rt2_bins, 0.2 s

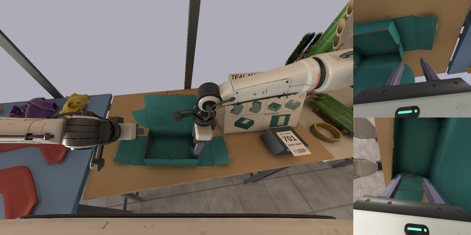R 390 -84 77, 1 0 -100, 100 -1 1, 74. L 422 182 118, 55 -4 -83, 1 100 -4, 57. Base. Head 0 50. Camera 144 0 541, 65 0 -76, 0 -100 0

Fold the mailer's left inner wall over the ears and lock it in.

0 128 128 128 128 128 128 104 120 169 128 128 169 126 141 128 128 128 128 128
